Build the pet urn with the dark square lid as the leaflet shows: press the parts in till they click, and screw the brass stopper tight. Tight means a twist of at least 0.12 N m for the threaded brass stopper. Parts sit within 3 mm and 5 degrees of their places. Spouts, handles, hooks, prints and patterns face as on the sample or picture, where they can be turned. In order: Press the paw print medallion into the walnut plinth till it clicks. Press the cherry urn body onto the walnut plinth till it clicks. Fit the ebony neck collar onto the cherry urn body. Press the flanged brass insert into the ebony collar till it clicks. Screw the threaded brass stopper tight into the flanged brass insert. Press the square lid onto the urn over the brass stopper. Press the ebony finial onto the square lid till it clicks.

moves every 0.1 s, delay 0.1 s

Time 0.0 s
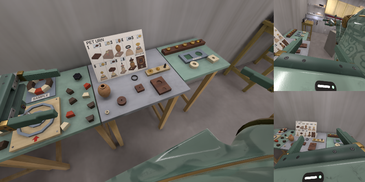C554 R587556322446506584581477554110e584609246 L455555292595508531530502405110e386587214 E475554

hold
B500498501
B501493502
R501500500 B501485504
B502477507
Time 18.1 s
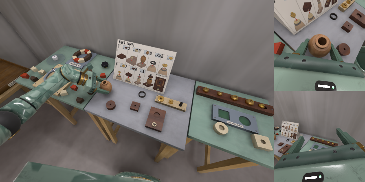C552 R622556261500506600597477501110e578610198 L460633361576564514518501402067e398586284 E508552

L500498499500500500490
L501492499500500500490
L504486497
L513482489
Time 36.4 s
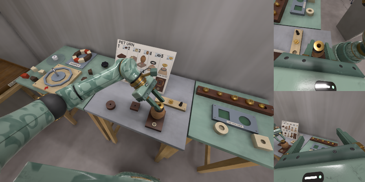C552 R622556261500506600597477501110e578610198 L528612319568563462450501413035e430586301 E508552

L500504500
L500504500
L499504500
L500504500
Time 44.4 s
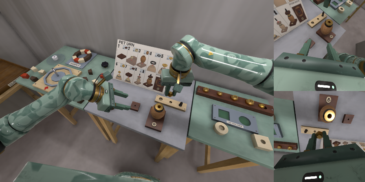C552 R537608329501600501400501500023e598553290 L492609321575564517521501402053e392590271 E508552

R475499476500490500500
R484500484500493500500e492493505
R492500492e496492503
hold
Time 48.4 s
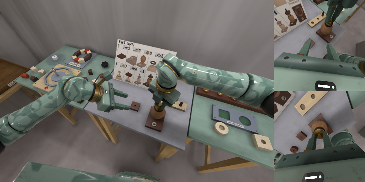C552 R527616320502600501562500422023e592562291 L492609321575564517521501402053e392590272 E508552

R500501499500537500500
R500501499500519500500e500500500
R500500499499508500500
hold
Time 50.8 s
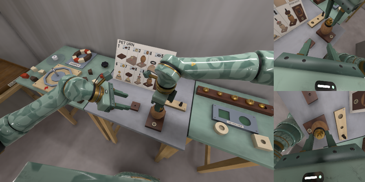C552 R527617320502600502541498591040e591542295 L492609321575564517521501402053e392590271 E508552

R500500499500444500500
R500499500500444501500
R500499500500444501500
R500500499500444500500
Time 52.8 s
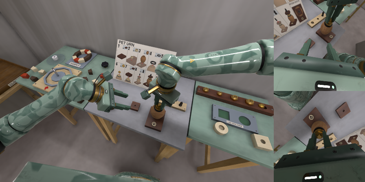C552 R527616321501600502439499580023e589534297 L492609321575564517521501402053e392590272 E508552

R500508499500556500500
R500508499500557500500
R500508499500557500500
R501508499500557500500
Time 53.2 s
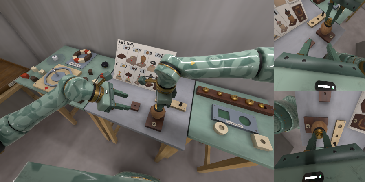C552 R527617321501600502518498598023e591540296 L492609321575564517521501402053e392590272 E508552

R501508499499557500500
R501508499499557500500
R501508499500557500500
R501508499500557500500
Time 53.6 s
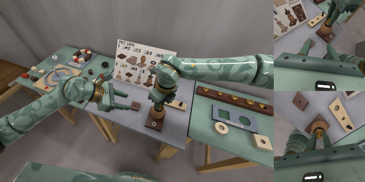C552 R527617321502600502585498553023e592545295 L492609321575564517521501402053e392590272 E508552

R501508499500557500500
R501508499499558500500
R501508499499557500500e500524495
R501507499499557500500e499524494
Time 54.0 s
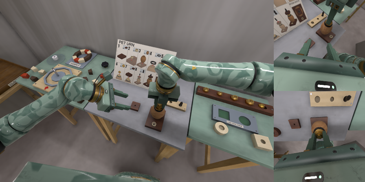C552 R527617321502600502596499473023e593552294 L492609321575563517521501402053e392590272 E508552

R501507499499557500500
R501507499500557500500
R501507499500557499500
R501507499499554500500e498514497
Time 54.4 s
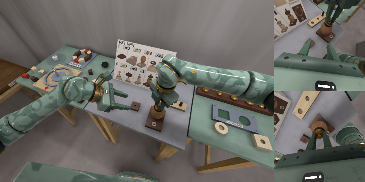C552 R527617321502600502545501411023e593560292 L492609321575563517521501402053e392590272 E508552

R501504499499536500500e499505499
R501501499499516500500
R500500499499505500500
hold
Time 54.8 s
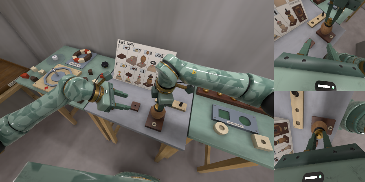C552 R527617320501600501503501400023e592562291 L492609321575564517521501402053e392590272 E508552

hold
hold
R500500499499500500517
hold
hold
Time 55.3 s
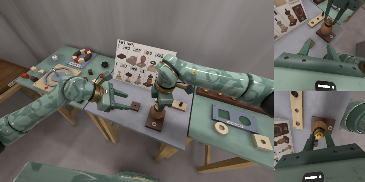C552 R527617320502600501502501400040e592562291 L492609321575564517521501402053e392590272 E508552

hold
R500499499500488500500
R500499500500466500500
R500499500500450500500
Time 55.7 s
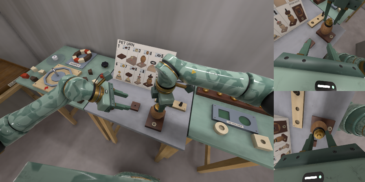C552 R527617320502600500515500401040e592561291 L492609321575564517521501402053e392590272 E508552

R500499500500444500500
R500500499500444501500
R500500500500444501500
R500499500500444501500
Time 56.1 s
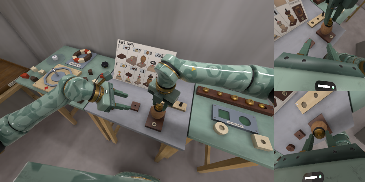C552 R527617320502600501582499443040e592554293 L492609321575564517521501402053e392590272 E508552

R500499500500443500500
R500500499500444500500
R500500499500444501500
R500499500500444501500
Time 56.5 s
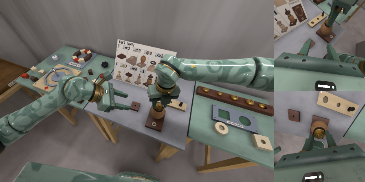C552 R527617320502600501597498523040e592548294 L492609321575564517521501402053e392590272 E508552

R500499500500444500500
R500500500500444500500
R500500500500444501500
R500499500500443501500
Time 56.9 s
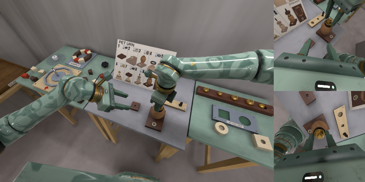C552 R527617321501600501548498588040e591541295 L492609321575564517521501402053e392590272 E508552

R500499499500443500500
R500499499500444500500
R500499499500444500500
R500500500500444500500
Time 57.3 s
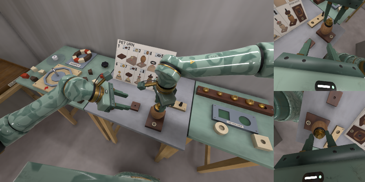C552 R527617321501600501468499595040e590536296 L492609321575564517521501402053e392590272 E508552

R500500500500444500500
R500499500499456500500
R500499499499478500500
hold
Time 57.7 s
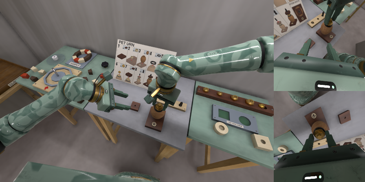C552 R527617321501600501414501551040e588532297 L492609321575564517521501402053e392590272 E508552

hold
R500500500500500500461
hold
hold
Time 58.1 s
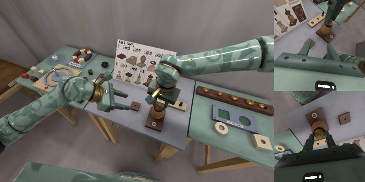C552 R527617321501600501413501550024e588532297 L492609321575564517521501402053e392590272 E508552

hold
R500501499500505500500
R500504499500513500500
R500505499500526500500
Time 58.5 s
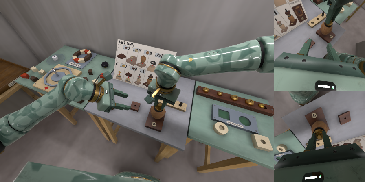C552 R527617321501600501416501554023e588532297 L492609321575564517521501402053e392590272 E508552

R500506499500542500500
R500507499500553500500
R500507499500556500500
R500507499500557500500e505519498
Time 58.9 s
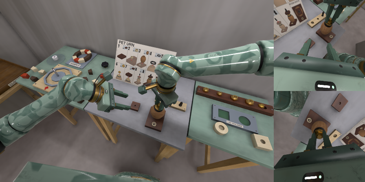C552 R527617321501600501464499593023e589535297 L492609321575564517521501402053e392590272 E508552

R501507499500557500500e505520498
R501507499500557500500
R501507499500557499500
R500507499499557499500
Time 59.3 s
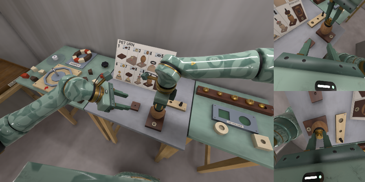C552 R527617321501600502545498589023e591540296 L492609321575564517521501402053e392590272 E508552

R500507499499557500500
R501507499500549500500
R501507499500534500500
R500507499500523500500
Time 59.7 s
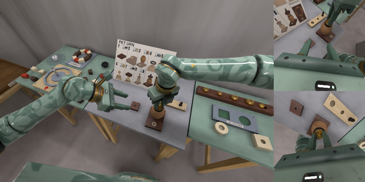C552 R527617321501600502594498535023e592546295 L492609321575564517521501402053e392590272 E508552

R500507499499520500500
R500507499499519500500
R500507499500519500500
R500507499500527500500
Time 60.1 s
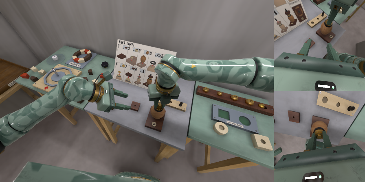C552 R527617321501600502600498507023e592548295 L492609321575564517521501402053e392590272 E508552

R500507499499542500500
R500507499499553500500
R500507498500557500500
R500507498500557500500
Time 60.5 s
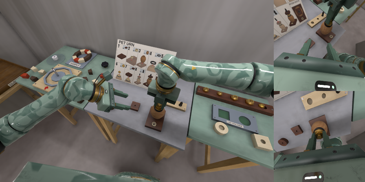C552 R527617321502600501584499446023e593552294 L492609321575564517521501402053e392590272 E508552

R500507499499557500500
R500507499499557500500
R500507499499557500500
R500505499499545500500
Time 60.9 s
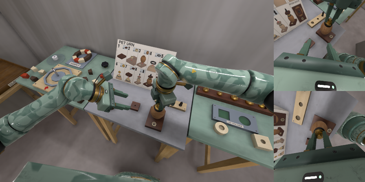C552 R527617321502600501517501401023e593559292 L492609321575564517521501402053e392590272 E508552

R500502499499525500500e499505498
R500500499499510500500
hold
hold
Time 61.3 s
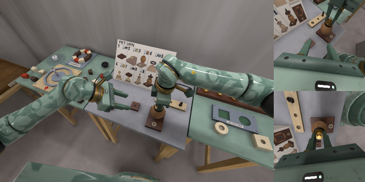C552 R527617320502600501484501401023e592562291 L492609321575564517521501402053e392590272 E508552

hold
hold
R500500499500500500517
hold
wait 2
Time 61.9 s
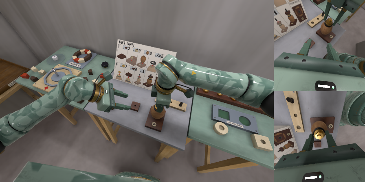C552 R527617320502600501484501401040e592562291 L492609321575564517521501402053e392590272 E508552

R500499500499488500500
R500499499500466500500
R500499499500449500500
R500499500500444500500
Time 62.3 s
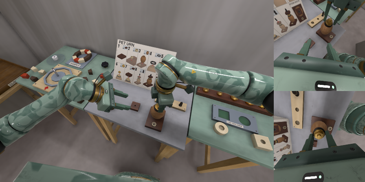C552 R527617320502600501516501401040e592560291 L492609321575564517521501402053e392590271 E508552

R500499500500444501500
R500500500500444501500
R500500500500443500500
R500500500500444500500
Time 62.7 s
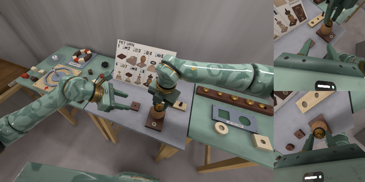C552 R527617320502600501584499446040e593553293 L492609321575564517521501402053e392590272 E508552

R500499499500444500500
R500499499500444501500
R500499500500444501500
R500500500500444500500
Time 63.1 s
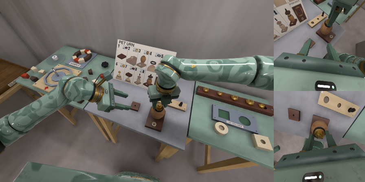C552 R527617320501600501597499526040e592546295 L492609321575564517521501402053e392590272 E508552

R500500500500443500500
R500499500500443500500
R500499500500444501500
R499500499500444501500
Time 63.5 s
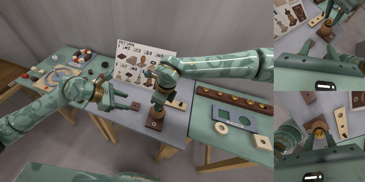C552 R527617321502600501545498589040e591540296 L492609321575564517521501402053e392590271 E508552

R500500499500444500500
R500499500500444500500
R500499500500444500500
R500499499500444500500
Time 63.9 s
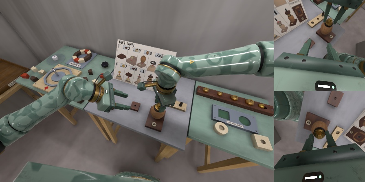C552 R527617321501600501465499594040e589535296 L492609321575564517521501402053e392590272 E508552

R500500499500456500500
R500500500499478500500
hold
R500499500500500500500
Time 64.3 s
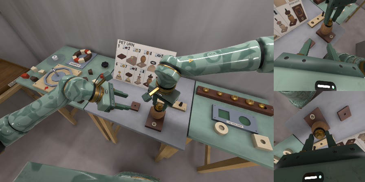C552 R527617321501600501424501565040e588532297 L492609321575564517521501402053e392590272 E508552

R500499499500500500461
hold
hold
hold
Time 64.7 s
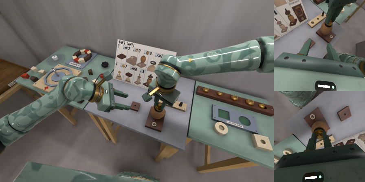C552 R527617321501600501424501564023e588532297 L492609321575564517521501402053e392590272 E508552

R500501500500505500500
R500504500501513500500
R500506500501526500500
R500506500500542500500
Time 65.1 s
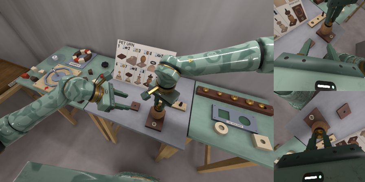C552 R527617321501600501433500574023e588532297 L492609321575564517521501402053e392590272 E508552

R500507500500553500500
R500507500500556500500
R500508499500557500500
R500508499500557500500
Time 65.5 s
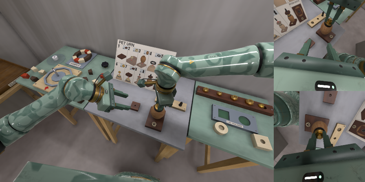C552 R527617321501600501502499600023e589536297 L492609321575564517521501402053e392590272 E508552

R500508499500557500500
R500508499500557500500
R500508499500557500500
R500508499499557500500
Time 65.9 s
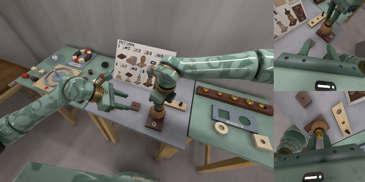C552 R527617321501600502575498566023e591541296 L492609321575564517521501402053e392590272 E508552

R500508499499557500500
R500508499500557500500
R500508499500557500500
R500508499499557500500
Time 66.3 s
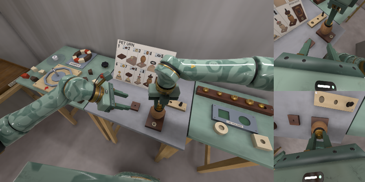C552 R527617321502600502599499488023e592547295 L492609321575564517521501402053e392590272 E508552

R500508498499557500500
R500508499500558500500e500524495
R500508499499550500500e499522495
R500508499499534500500e499516496
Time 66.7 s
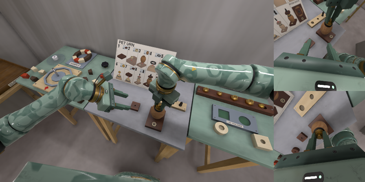C552 R527617321501600501559500419023e593554293 L492609321575564517521501402053e392590272 E508552

R500500500500492500500
hold
L500500500
hold
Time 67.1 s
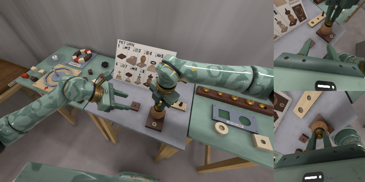C552 R527617321501600501559500419023e593555292 L492609321575564517521501402053e392590271 E508552

hold
R499504499500501500500
R499507499500502500500
R499508499499507500500
